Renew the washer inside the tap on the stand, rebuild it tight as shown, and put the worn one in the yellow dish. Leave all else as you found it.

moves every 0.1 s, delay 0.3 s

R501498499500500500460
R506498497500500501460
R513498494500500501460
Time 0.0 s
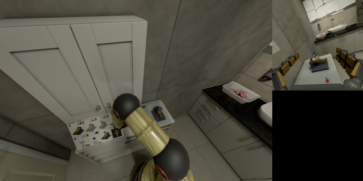C544 R528681361591511541536532412132e492576305

R524498491502498504500
R534497491505497510460
R537496492513498518460
R532496496522500526460
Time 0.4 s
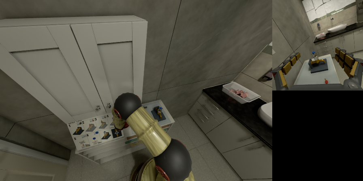C544 R532681359590512541536532412124e494575304

R525497500527503531460
R520496503529506532460
R516496504530509533461
R514497505529512534500
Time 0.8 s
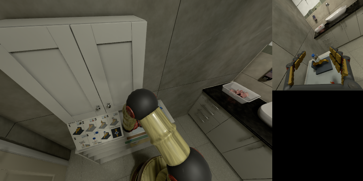C544 R545680358583527549524562425088e506564299

R512497505528514534500
R511496506527516534500
R510496506525518534500
R510496506524520535500
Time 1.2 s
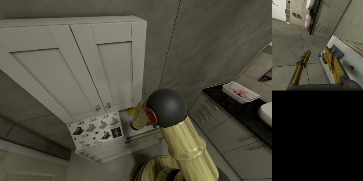C544 R552679360572544553476588460051e522554289

R509497507522522535500
R508497507520524534500
R507497507519525533500
R507497507518527533500
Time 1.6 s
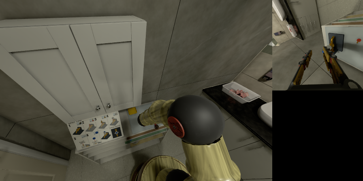C544 R556678363561558554429570505044e534549278

R507497508516529532500
R506496508514530531500e509496496
R505497508512531530500
R505497509510532530500
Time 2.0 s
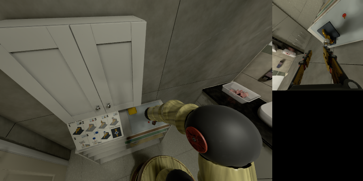C544 R558678366550570551415528545044e541547269

R506498509508533528500
R506496509507534527500
R505497509505536525500
R504497510503537524500
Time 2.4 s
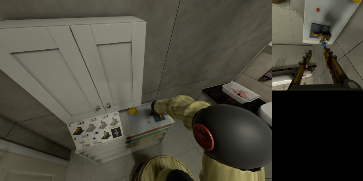C544 R560678370537581545443482580044e545546269

R504498510501537523500
R504498510500538521500
R503498510498539519500
R503498511496539518500
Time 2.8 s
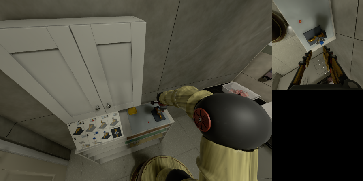C544 R562677375524591533510464593044e547544274

R503498512495539516500
R502499514493540514500
R501500515492538511500
R501501516492533509500
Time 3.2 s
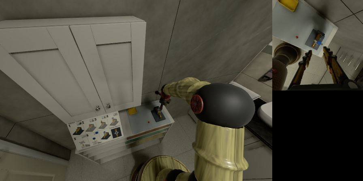C544 R564677380512598518568479570044e550545284

R500501515494525506500
R500502513496516503500
R499501509498508501500
hold
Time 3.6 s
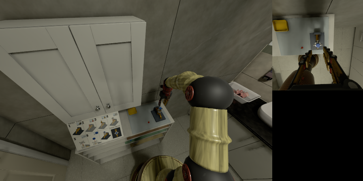C544 R564678387502600503597498526044e553549296

hold
hold
hold
hold
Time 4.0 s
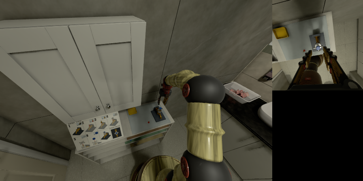C544 R564678390500600500599500515044e554552302

hold
R501498499
R501497498
hold
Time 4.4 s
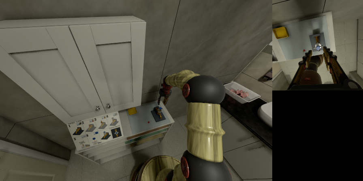C544 R564678390500600500599500515044e554552302

hold
hold
R501507499
R502516498
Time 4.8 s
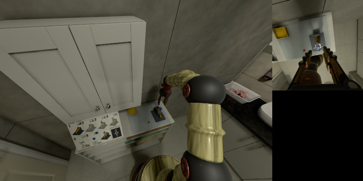C544 R564678390500600500599500515044e554552302

R502525497
R502527497
R501525498
R501521498
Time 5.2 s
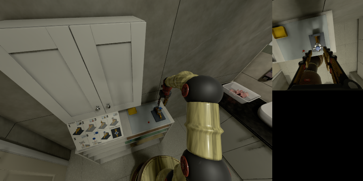C544 R564683390500600500599500515044e554554304

R500515498
R500509498501500500460
R500504499500500500460
R501500499500500500460
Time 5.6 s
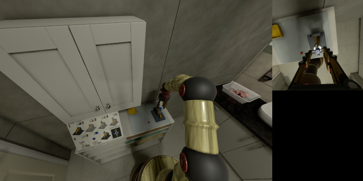C544 R564694389500600500599500515044e555558308

hold
hold
R500498499500500500460
hold
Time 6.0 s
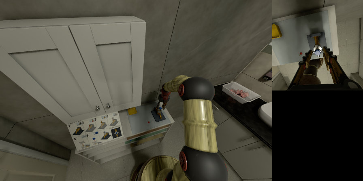C544 R564696389500600500599500515043e555559310

hold
hold
hold
R501499499501478500500
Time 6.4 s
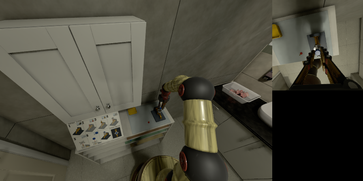C544 R564696390500600500599500515022e555559310

R501498499501455501500
R501498499501445501500
R501498499501444500500
R501498499501445500500
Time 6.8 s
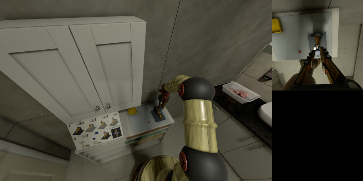C544 R564696390500600500593500537021e555559310

R501498500501445500500
R501498500501445500500
R501498500501444500500
R501498500501444501500
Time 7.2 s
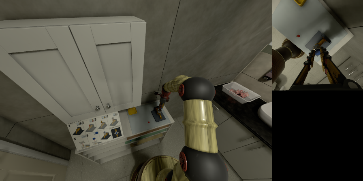C544 R564696389500600500546500589020e555559310

R501498500501445501500
R501498500501445500500
R501498501501445500500
R501498501501445501500
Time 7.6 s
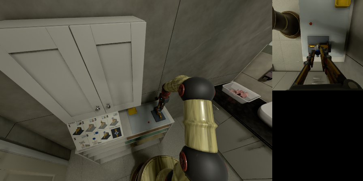C544 R564696389500600499465500594020e555559310

R501498501502445501500
R501498501502445501500
R500498501501445501500
R500498501501444501500
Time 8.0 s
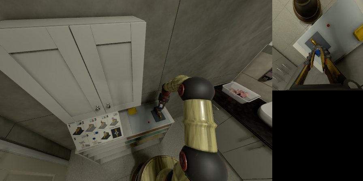C544 R564696389500600499408501539020e555560310

R500498501501444501500
R500498500501445501500
R500498500501445501500
R500498500501445501500
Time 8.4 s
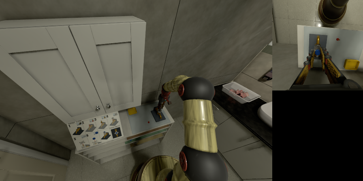C544 R564696390501600499409500458020e555559310

R500498500501445501500
R500498500500445501500
R500498500500445501500
R500498499501445501500
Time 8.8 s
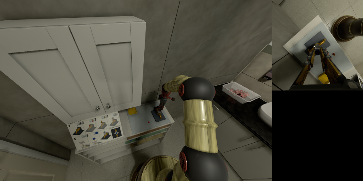C544 R564696390500600500479500402020e555559310

R500498499501445501500
R500498499501445500500
R500498499501448500510
R500498499501468501509
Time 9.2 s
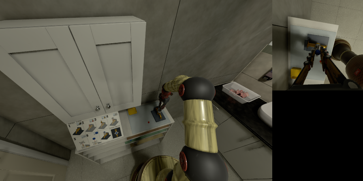C544 R564696390500600500548500413020e555559310

R500498499501489501500
hold
R500498499500500500500
hold
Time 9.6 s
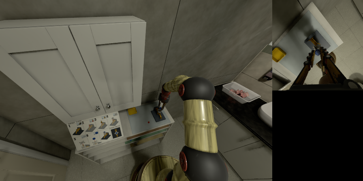C544 R564696389500600500593500464020e555559310

hold
hold
hold
hold
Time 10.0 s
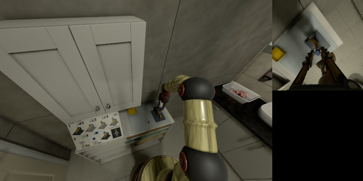C544 R564696390500600500593500464030e555559310

hold
hold
R501498498
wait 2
R500499499
R500499499500503500500
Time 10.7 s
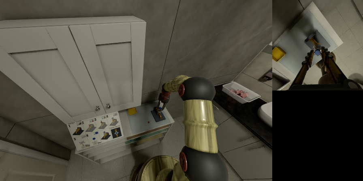C544 R564696389500600500593500464030e555559309

R500499499500521500500
R500498499500540500500
R500498499500550500500
R501498499500551500500
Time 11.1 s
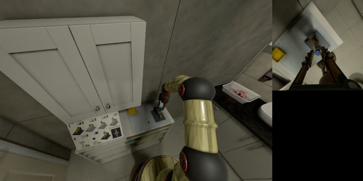C544 R564696389500600500593500463030e555559309

R501499499500551500500
R500498499500551500500
R500498499499552500500
R500498499499552500500
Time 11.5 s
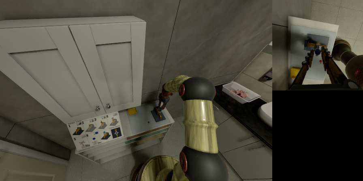C544 R564696389500600500549500413030e555559309

R501499499499551499500
R501499499500551499500
R500499499500551500500
R500498498500551500500
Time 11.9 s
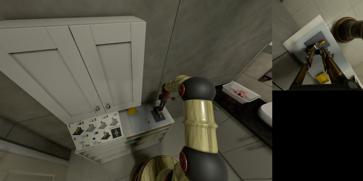C544 R564696389499600500475500403030e555559309

R500498498499551500500
R500498499499551500500
R501499499500551500500
R501498499500552500500
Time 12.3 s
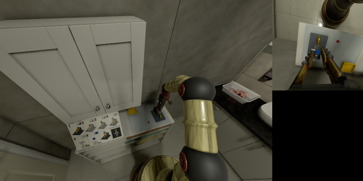C544 R564696389500600500410500456030e555559309

R500498499500552500500
R500498499500551500500
R500499499500551500500
R501499499499551500500
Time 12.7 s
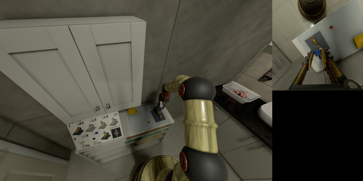C544 R564696389500600500402500522030e555559309

R501498499499551500500
R500498499500551500500
R500498499500551500500
R500498498500548500470
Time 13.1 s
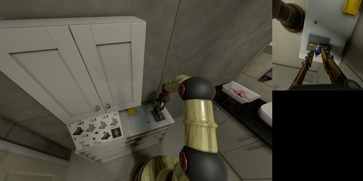C544 R564696389500600500445500583030e555559310

R500498499500530500500
R500499499500511500500
hold
hold
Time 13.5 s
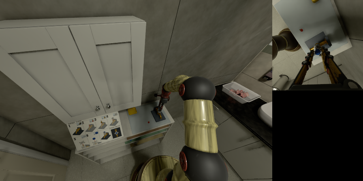C544 R564696389500600500522500598030e555559309

R501498499
hold
hold
hold
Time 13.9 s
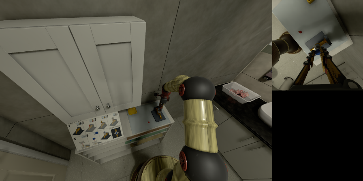C544 R564696389500600500526500597021e555559309

hold
R501498499501479500500
R501498499501457500500
R501498499501449500500
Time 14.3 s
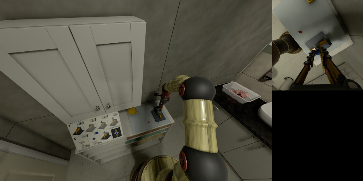C544 R564696389499600500526500597021e555559310

R501498499501449500500
R501497500501449500500
R501497500501449500500
R500497500501448501500
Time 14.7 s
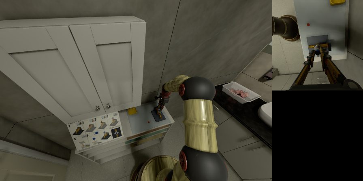C544 R564696389500600500467500594020e555559310

R500497500501448501500
R500497500501449501500
R500497499501449501500
R500497499501449501500
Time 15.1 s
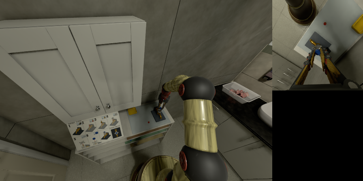C544 R564696389500600499411500545020e555559310

R500497499501449501500
R500497499501449501500
R500497499501449501500
R500497499500448501500
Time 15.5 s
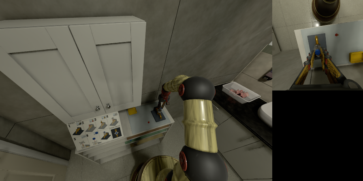C544 R564696389501600500404500470020e555559309

R500497499500448501500
R500497499500449501500
R500497499501449501500
R500497499501449501500
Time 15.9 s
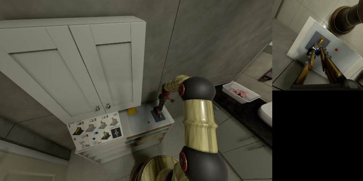C544 R564696389500600500452500412020e555559309

R500497499500449500500
R500497499501448500500
R500497499501448501500
R500497499501449500500
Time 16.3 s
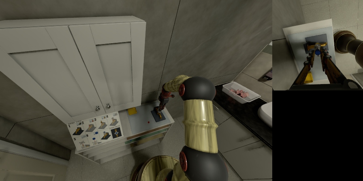C544 R564696389500600500526500403020e555559309

R500497499501452500510
R500497499501470501509
hold
hold
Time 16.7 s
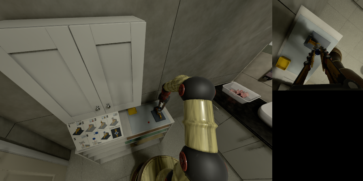C544 R564696389500600500586500448020e555559309

R501498498500500500500
hold
hold
R500499499
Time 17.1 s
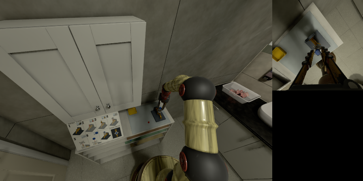C544 R564695389500600500593500464029e555559309

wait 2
R500498499500521500500
R500498499500543500500
R501499499500551500500
R501499499500551500500
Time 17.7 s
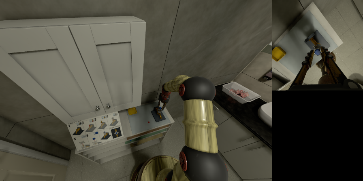C544 R564695389500600500593500464030e555559309

R500499499499551500500
R500498499499551500500
R500498499500551499500
R501498499500551499500
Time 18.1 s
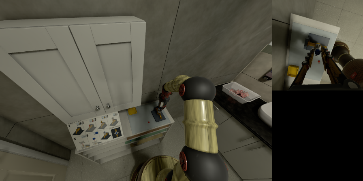C544 R564695389500600500549501413030e555559309

R500498499500551500500
R500499499499552500500
R500499499499552500500
R501498499500551500500
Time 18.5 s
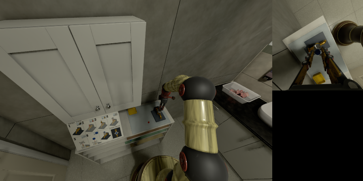C544 R564695389500600500475500403030e555559309

R501498499500551500500
R500498498500551500500
R500499499500551500500
R500498499500551500500
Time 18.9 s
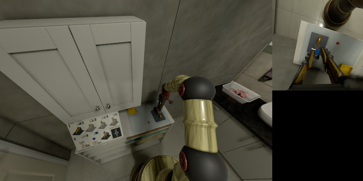C544 R564695389500600500415500448030e555559309

R501498499499551500500
R501498499499551500500
R500499499500552500500
R500499499500552500500
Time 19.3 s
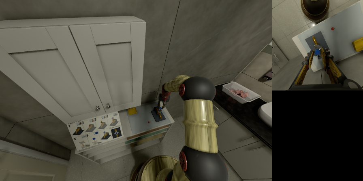C544 R564695389500600500402500522030e555559309

R500498498500551500500
R501498499500551500500
R500498499500551500500
R500499499499548500470
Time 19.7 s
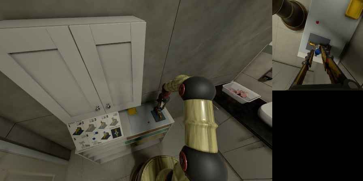C544 R564695389500600500445500584030e555559309

R500499499499530500500
hold
R501498499501501500500
hold
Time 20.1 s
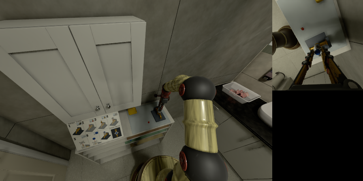C544 R564695389500600500508500600030e555559310

R500498498500500500500
hold
hold
hold
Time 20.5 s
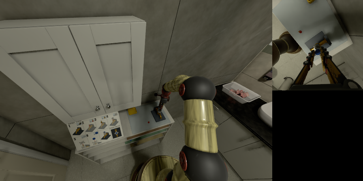C544 R564696389500600500526500597022e555558309

hold
hold
R500497500
hold
